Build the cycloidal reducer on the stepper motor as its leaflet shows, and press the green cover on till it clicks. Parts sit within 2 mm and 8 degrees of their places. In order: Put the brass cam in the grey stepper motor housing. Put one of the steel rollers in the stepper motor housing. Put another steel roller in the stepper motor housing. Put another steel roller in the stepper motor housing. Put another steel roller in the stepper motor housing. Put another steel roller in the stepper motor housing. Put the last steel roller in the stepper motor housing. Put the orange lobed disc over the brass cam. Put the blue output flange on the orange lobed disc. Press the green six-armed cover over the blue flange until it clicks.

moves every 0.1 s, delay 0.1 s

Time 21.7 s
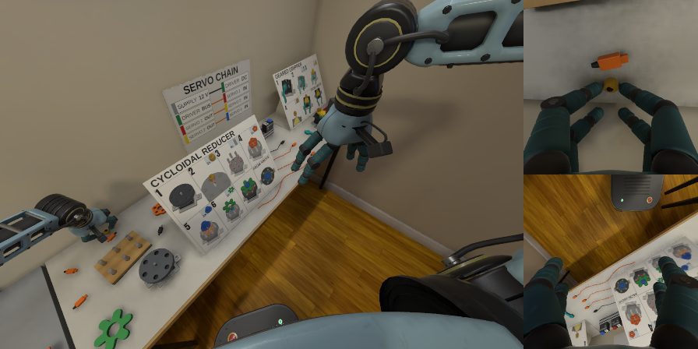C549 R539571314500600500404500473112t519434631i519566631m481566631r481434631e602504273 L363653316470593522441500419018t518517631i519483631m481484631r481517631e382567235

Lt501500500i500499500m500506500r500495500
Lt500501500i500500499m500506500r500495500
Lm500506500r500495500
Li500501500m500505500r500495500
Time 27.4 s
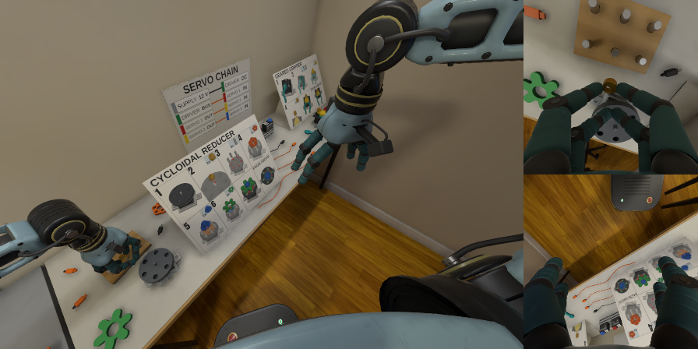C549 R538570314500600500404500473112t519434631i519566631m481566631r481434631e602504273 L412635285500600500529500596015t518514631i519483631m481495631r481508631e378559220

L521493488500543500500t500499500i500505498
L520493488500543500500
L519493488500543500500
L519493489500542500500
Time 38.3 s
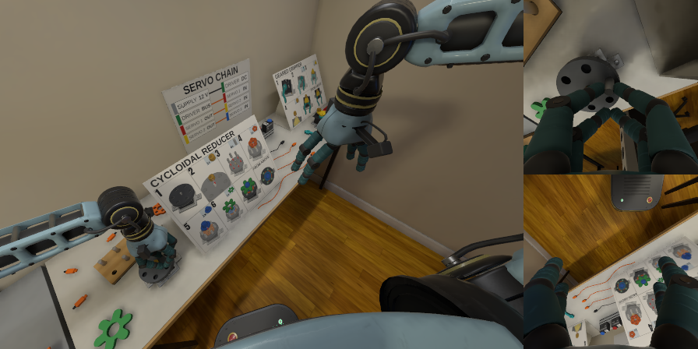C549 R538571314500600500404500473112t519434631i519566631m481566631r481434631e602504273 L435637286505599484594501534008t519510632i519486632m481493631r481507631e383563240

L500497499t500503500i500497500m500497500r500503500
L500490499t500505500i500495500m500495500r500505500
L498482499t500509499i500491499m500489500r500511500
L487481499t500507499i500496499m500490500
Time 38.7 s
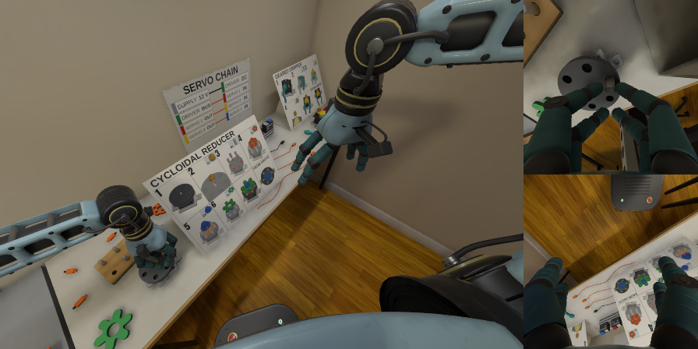C549 R539571314500600500404500473112t519434631i519566631m481566631r481434631e602504273 L435635286505599484594500534016t519514632i519482632m481489631r481510631e383563240

L474486499i500500499r500507500e492489482
L458496499500499499500t500501500e491489475
L446504498e492492472
L438511495500500500500r500501500
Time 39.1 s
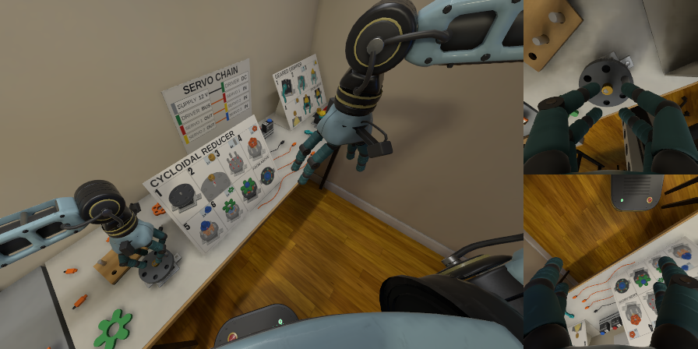C549 R538571314500600500404500473112t519434631i519566631m481566631r481434631e602504273 L429631286506599484594500534024t519520631i519480631m481481631r481519631e381560235

L434514494
L432516493
L432517493
L433516493
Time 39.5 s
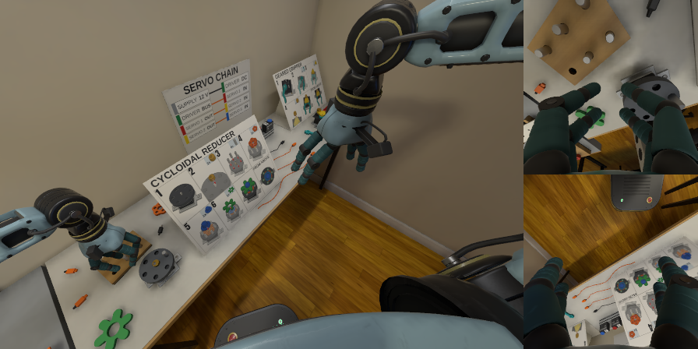C549 R539571314500600500404500473112t519434631i519566631m481566631r481434631e602504273 L407636285507599484594499535024t519520631i519480631m481481631r481519631e379559226

L436515494
L446514495500501501500
L459512495
L475508497
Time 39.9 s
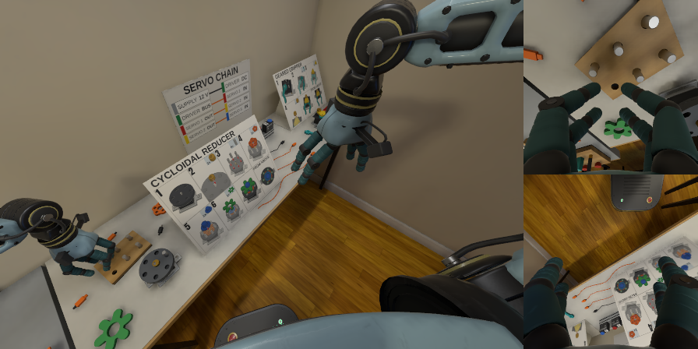C549 R539571314500600500404500473112t519434631i519566631m481566631r481434631e602504273 L388641283507598484594499534024t519520631i519480631m481481631r481520631e378559221

hold
hold
L499500499
hold
hold
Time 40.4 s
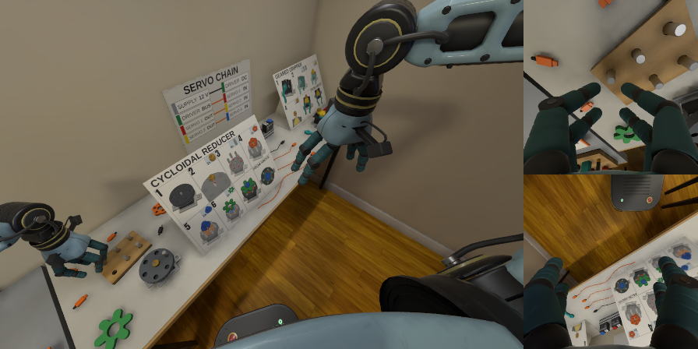C549 R539571314500600500404500473112t519434631i519566631m481566631r481434631e602504273 L383643283506598484594500534024t519520631i519480631m481481631r481520631e378560220

L501506500
L501512500
L501516500
L501515500
L501511499
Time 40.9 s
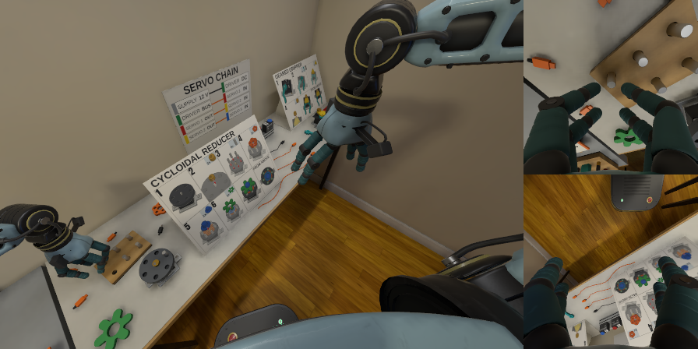C549 R539571314500600500404500473112t519434631i519566631m481566631r481434631e602504273 L383645283506598484594500534024t519520631i519480631m481481631r481520631e379561222

hold
hold
hold
hold
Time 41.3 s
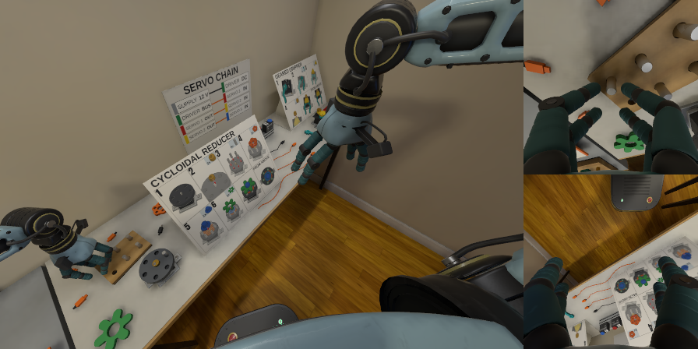C549 R539571314500600500404500473112t519434631i519566631m481566631r481434631e602504273 L383648283506598484594500534024t519520631i519480631m481481631r481520631e379561222

Lt500495500i500505500m500505500r500495500
hold
Lt500495500m500505500r500495500
Lt500495500i500504500m500505500r500495500
Lt500495500i500504500m500505500r500495500
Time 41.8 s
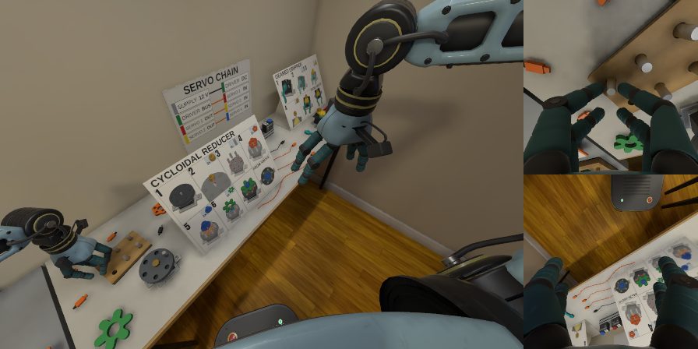C549 R539571314500600500404500473112t519434631i519566631m481566631r481434631e602504273 L383648283506599484594500534016t519516631i519484631m481484631r481516631e379561222

Lt500495500i500504500m500505500r500495500
Lt500500499i500499500m500505500r500495500
Lt500501500m500505500r500495500
Lm500505500r500495500
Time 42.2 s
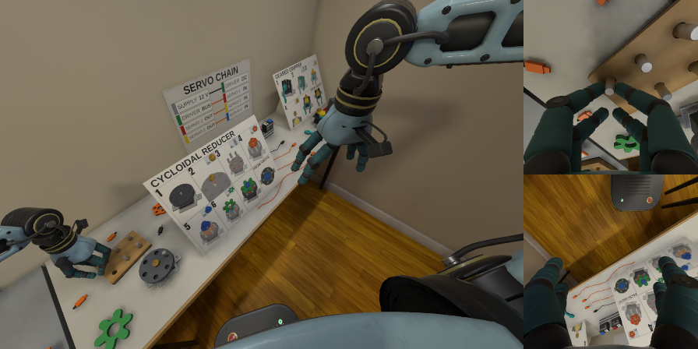C549 R539571314500600500404500473112t519434631i519566631m481566631r481434631e602504273 L383648283506599484594500534010t519512631i519486631m481491631r481510631e379561222

Lt500498499i500504499m500502499r500498499
L501497499t500495499i500507498m500504498r500496498
L501489499
L503480500t500496499
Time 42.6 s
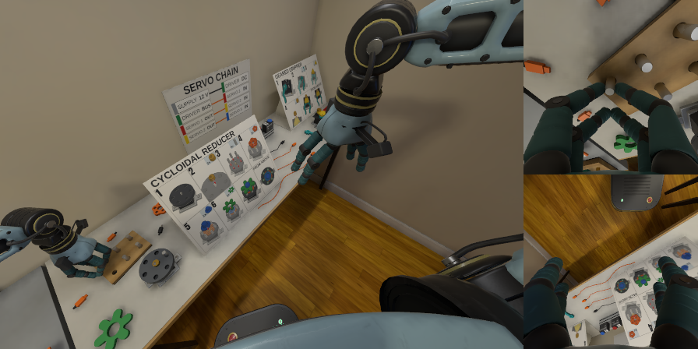C549 R539571314500600500404500473112t519434631i519566631m481566631r481434631e602504273 L383648283506598484594500534009t519512631i519487631m481493631r481507631e379561222

L515476499
L530476498
L546477497
L557477496
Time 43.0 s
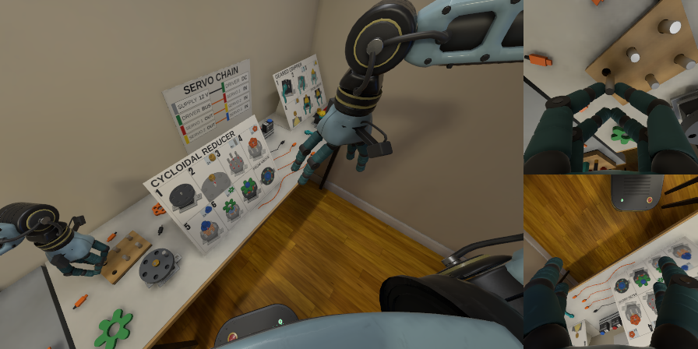C549 R539571314500600500404500473112t519434631i519566631m481566631r481434631e602504273 L386642283506599484594500534008t519511631i519487631m481494631r481507631e379560220

L563476496
L566476496e500496511
L563477495
L558480496
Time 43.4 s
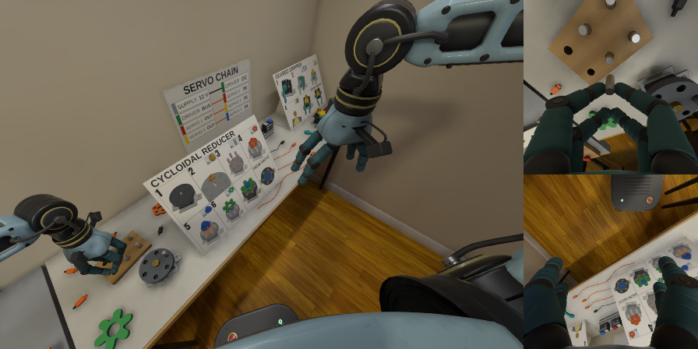C549 R539571314500600500404500473112t519434631i519566631m481566631r481434631e602504273 L404635282505599484594501534008t519511631i519487631m481494631r481507631e378559221

L544490496
L530501497
L516506498
hold
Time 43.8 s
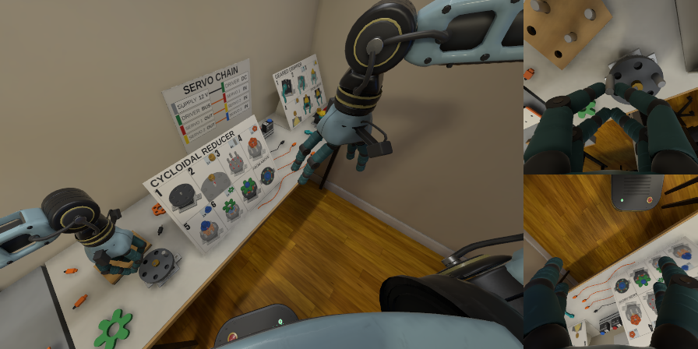C549 R538571314500600500404500473112t519434631i519566631m481566631r481434631e602504273 L419631281505599484594501534008t519511631i519487631m481494631r481507631e379559226

hold
hold
L501500499
hold
L501500499
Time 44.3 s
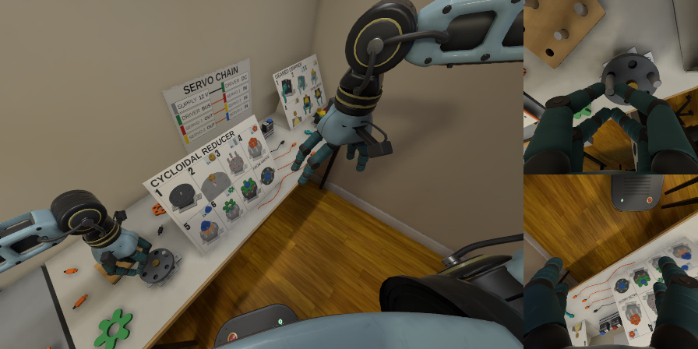C549 R538571314500600500404500473112t519434631i519566631m481566631r481434631e602504273 L421633281506598484594500534008t519511631i519487631m481494631r481507631e379559227

L501502499
L502505499
L502506499
L501507499
L501506499
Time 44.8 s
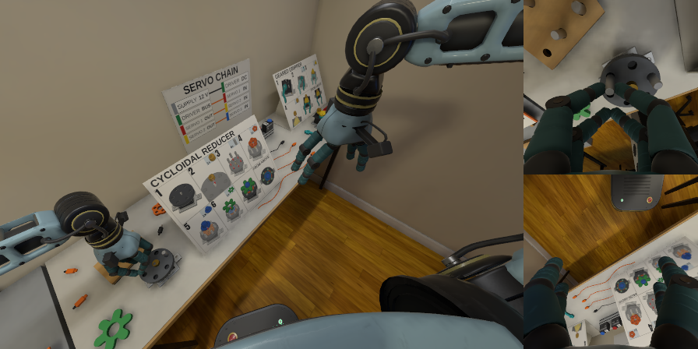C549 R539571314500600500404500473112t519434631i519566631m481566631r481434631e602504273 L421634281506598484594500534008t519511631i519487631m481494631r481507631e379560227

L501507500
L501506500
L501506500
L501504499
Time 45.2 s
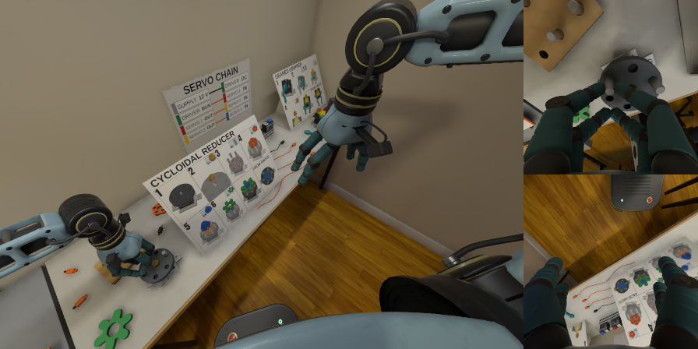C549 R539571314500600500404500473112t519434631i519566631m481566631r481434631e602504273 L421636281506598484594500534008t519511631i519487631m481494631r481507631e379560228

hold
hold
hold
Lt500498499i500503499m500502499r500498499
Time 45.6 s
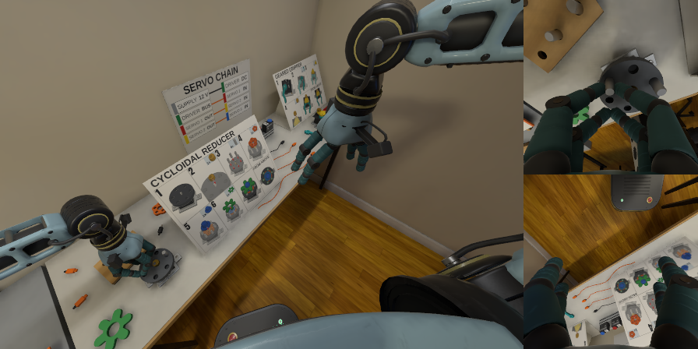C549 R538571314500600500404500473112t519434631i519566631m481566631r481434631e602504273 L421637281506599484594500534008t519511631i519487631m481494631r481507631e379561228

L500499499t500501500i500501500m500501500r500501500
Lt500502500i500498500m500498500r500502500
L500497499t500504500i500496500m500495500r500504500
L501490499t500509500i500491500m500488500r500511500
L499483500t500507500i500493500
L492482502500499500500t500504500i500498500m500492500
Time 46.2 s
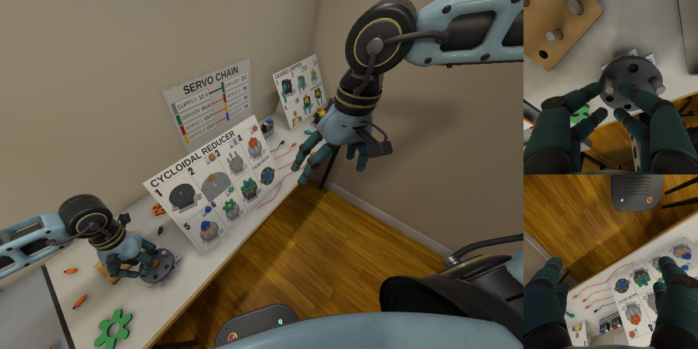C549 R539571314500600500404500473112t519434631i519566631m481566631r481434631e602504273 L421636281506598484594500534018t519516631i519482631m481488631r481512631e379561228

L483486505
L471497508
L461507509500500500500r500501500
L455518509
